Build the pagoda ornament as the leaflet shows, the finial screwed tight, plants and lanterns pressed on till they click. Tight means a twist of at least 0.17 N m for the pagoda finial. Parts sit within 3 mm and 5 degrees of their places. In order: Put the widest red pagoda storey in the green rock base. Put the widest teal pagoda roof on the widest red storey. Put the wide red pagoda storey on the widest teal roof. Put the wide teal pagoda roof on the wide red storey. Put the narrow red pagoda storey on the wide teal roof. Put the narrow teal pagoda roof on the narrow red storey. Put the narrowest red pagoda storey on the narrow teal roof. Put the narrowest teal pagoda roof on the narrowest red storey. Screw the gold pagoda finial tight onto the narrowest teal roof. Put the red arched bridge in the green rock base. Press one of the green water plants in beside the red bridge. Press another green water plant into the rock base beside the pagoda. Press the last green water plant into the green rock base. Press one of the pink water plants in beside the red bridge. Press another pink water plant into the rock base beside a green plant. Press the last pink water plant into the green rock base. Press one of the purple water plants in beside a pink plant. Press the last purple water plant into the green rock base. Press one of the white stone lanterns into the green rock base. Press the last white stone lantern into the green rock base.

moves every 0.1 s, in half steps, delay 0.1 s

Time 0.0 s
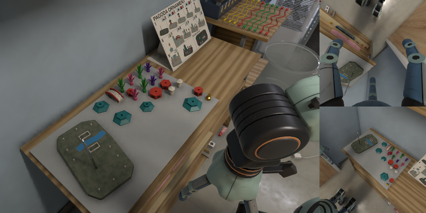C549 R531619289501600500453500412142t500418647i571541647m429541647e616537292

hold
R500496500
R500488500e500488498
R500476500e500474498
R500464500e500464498
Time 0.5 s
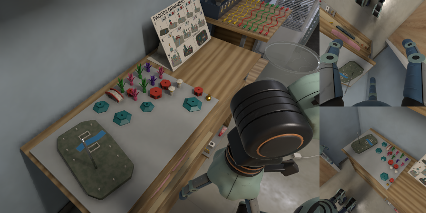C549 R531616289500600500453500412142t500418647i571541647m429541647e616536292

R500456500e502462498
R500448500e502460498
R498454500e500460498
R498458502e500460498
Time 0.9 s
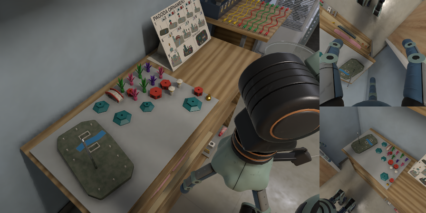C549 R531606289500600500453500412142t500418647i571541647m429541647e616528291

R500456502e502460498
R500460500e502460498
R500460500e500460498
R498460500e500460498
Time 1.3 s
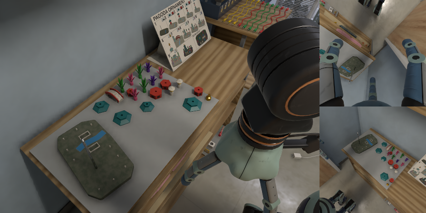C549 R531597289500600500453500412142t500418647i571541647m429541647e616519291

R498462500e500458498
R500460500e502456498
R500458502500500502500e502454498
R498458502e500452498
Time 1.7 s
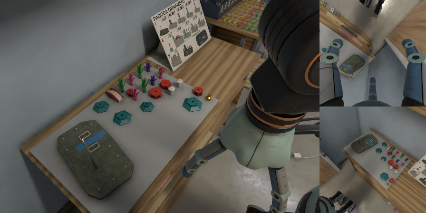C549 R531588289500600500453500412142t500418647i571541647m429541647e616510290

R498458500e498452498
R498460500e498452498
R500470500e496456498
R502480498500500498500e494460497
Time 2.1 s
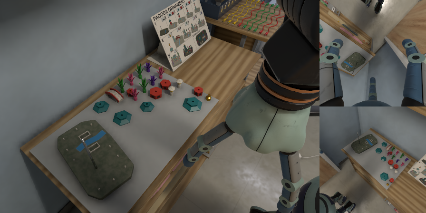C549 R531579289499600500453500412142t500418647i571541647m429541647e616500290

R502490498e496476498
R502500498
hold
hold
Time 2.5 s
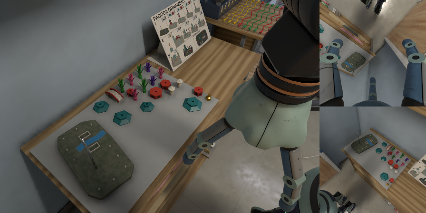C549 R531578289501600500453500412142t500418647i571541647m429541647e615494290

hold
hold
B504500498
B513501494
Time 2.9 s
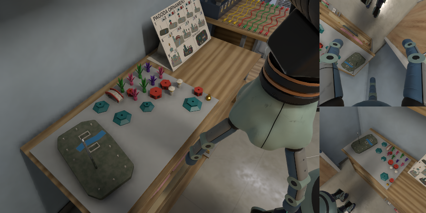C549 R531577289500600500453500412142t500418647i571541647m429541647e615494290

B527503488
B540504482
B550505478
B557505475
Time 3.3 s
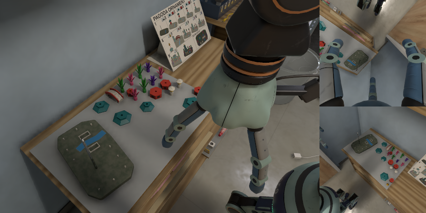C549 R519577297500600500449500414142t500418647i571541647m429541647e606494294

B558505474
B557505474
B554505475
B546504479
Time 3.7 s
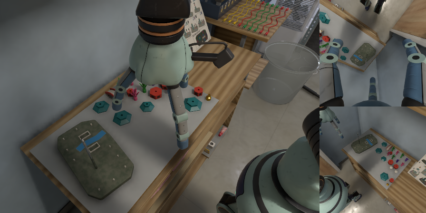C549 R497577316500600500442500418142t500418647i571541647m429541647e583494305

R502498500 B535503484
B522502490
B508501496
hold
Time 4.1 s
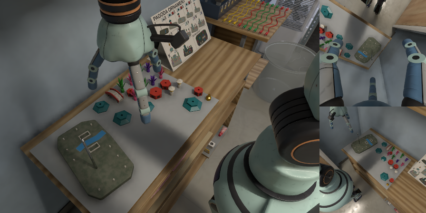C549 R485577328501600500439500421142t500418647i571541647m429541647e569494314

hold
hold
hold
hold
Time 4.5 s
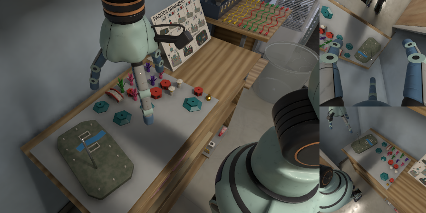C549 R486577327500600500439500421142t500418647i571541647m429541647e569494313

hold
hold
R504516523500498500500
R505536547500496500500t500505500i495497500m505497500
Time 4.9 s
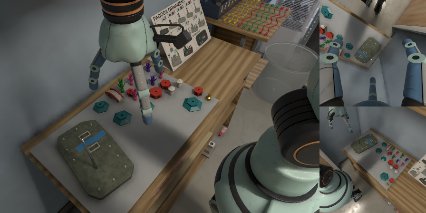C549 R486578328500600500440500420142t500418647i571541647m429541647e569494314

R507554569500494500500t500512500i490494500m510494500
R509564583500490500500t500511500i490494500m510494500
R512572594502488500500t500509499i491495499m509495499
R513576600502486500500t500506500i491495500m509495500
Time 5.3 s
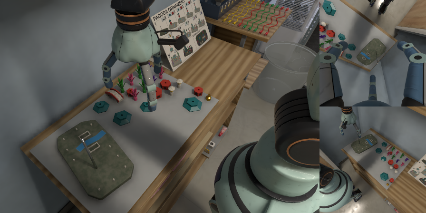C549 R488592346500600499445499416121t500431647i559534647m441534647e561495316

R513576602502484500500t500505500i490495500m510495500
R511576600504482500500t500506500i490494500m510494500
R511578600504482500500t500507500i490494500m510494500
R511578598502482500500t500508500i490494500m510494500
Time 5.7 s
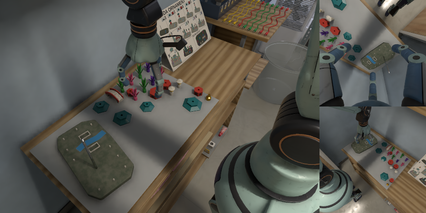C549 R490607365500600499455499411100t500438647i548528647m452528647e552497323

R511578598502482500500t500508500i496498500m504498500
R511580598504480500500t500508500i496498500m504498500
R511580598504480500500t500509500i497498500m503498500
R511582598502482500500t500504500i499500500m501500500
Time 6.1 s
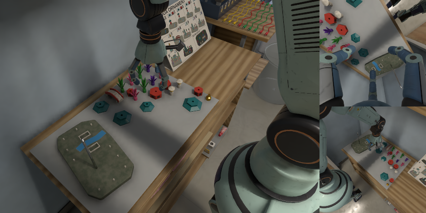C549 R493626389500600499470499405081t500449647i541524647m459524647e539506342

R512584596502482500500t500506499i488493498m512493498
R512584594504482500500t500504500i499499500m501499500
R510588594504482500500t500510499i489493498m511493498
R508586589502484500500t500501500i504502500m496502500
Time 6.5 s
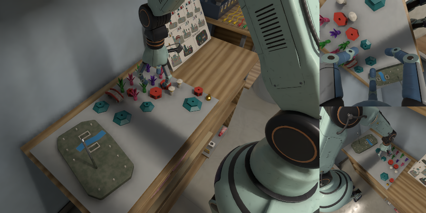C549 R496645409500600499483499401067t500457646i535520646m465520646e531520361

R509590585502486500500
R509592579502488500500i506504501m494504501
R507586561502490500500
R505576543504492500500
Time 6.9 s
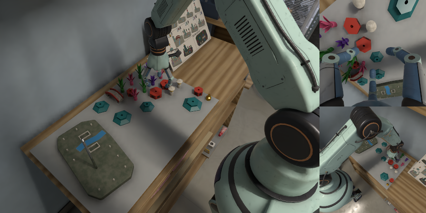C549 R498662425501600498492499400072t500456646i538522646m462522646e529533374

R502550522
R499530506
R498516500
R498508500
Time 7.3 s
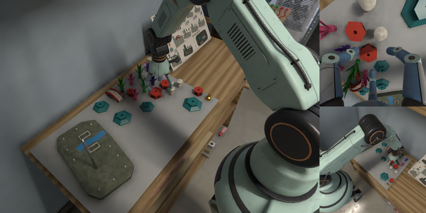C549 R498672429501600500494500400073t500455646i539522647m461522647e527543380

hold
hold
R500508498
R500518496
R500530496498500500500
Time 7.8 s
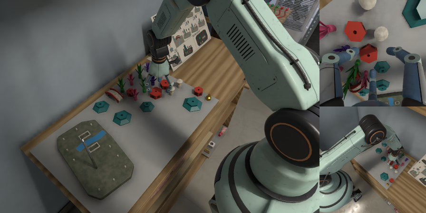C549 R498673429500600500494500400073t500455646i539522647m461522647e526544380

R500536498
R500532500
R500526500
R500516500
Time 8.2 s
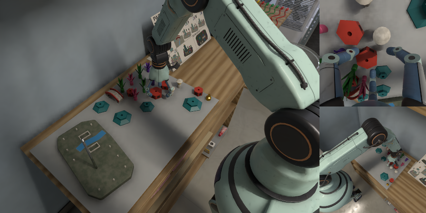C549 R498680428501600499494499400073t500455646i539522647m461522647e525549382

R500508500
hold
hold
Rt500505500i496497500m504497500
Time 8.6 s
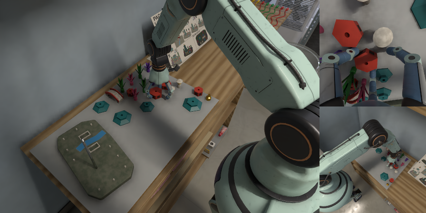C549 R498683428501600499494499400073t500455646i539522647m461522647e525551383

hold
Rt500505500i496497500m504497500
Rt500504500i495498500m505498500
Rt500501500i499500500m501500500
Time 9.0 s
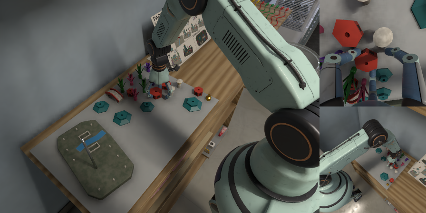C549 R498683428501600499494499400064t500460646i534519647m465520647e525551383

Rt500503500i496498499m505497499
Rt500506499i492495498m509494498
hold
Rt500508499i493496499m509493498
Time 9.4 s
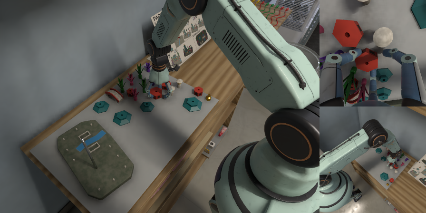C549 R498683428501600499494500400056t500461646i527516645m468521647e525551383

Rt500509498i496498499m507492498
hold
Rm506490498
hold
R500496498
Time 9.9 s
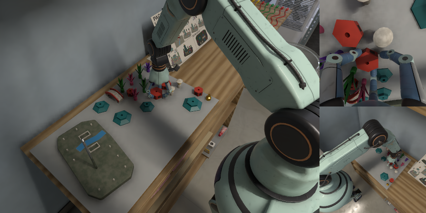C549 R498683428501600499494500400053t500462646i524514644m468521647e525551383

R499474494
R494450485500498502500
R480434462500496500500
R467426438500496500500
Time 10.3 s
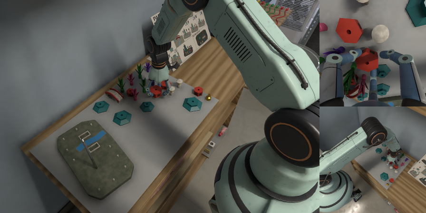C549 R497677427500600500495500400053t500462646i524514644m468521647e525546381

R456422421500494500500
R451424410498492500500
R448430406498492500500
R446434402498492500500t500507498m506489497
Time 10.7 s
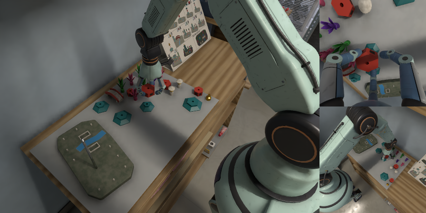C549 R489661410500600500500500400053t500462646i523514644m468521647e523531367

R445434399498492500500
R445438399498492500500
R445440397498490500500
R445442397498490500500
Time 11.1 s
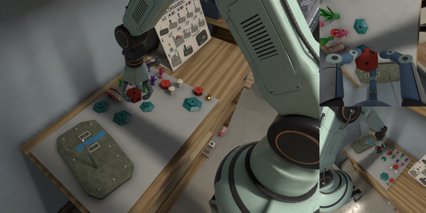C549 R477646389500600500506500400053t500462646i523514644m467520647e522519351

R441444397498490500500
R441446397498490500500
R441448395498492500500
R441452393498492500500
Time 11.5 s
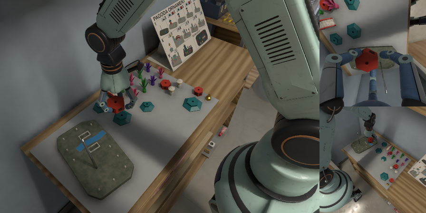C549 R463633363501600500514500401053t500462646i523514644m467520647e522512334

R441458393498492500500
R441466397498494500500
R449482412498496502500
R463500434
